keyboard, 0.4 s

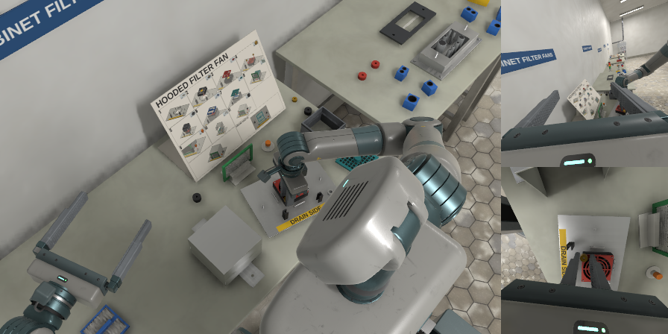R 100 1221 651, 1 100 0, -37 0 93, 24. L -267 795 390, 38 7 92, 92 9 -39, 128. Camera 1273, -1 85 53, 100 1 0

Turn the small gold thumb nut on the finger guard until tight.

R> r1 s1 q48 L> s1
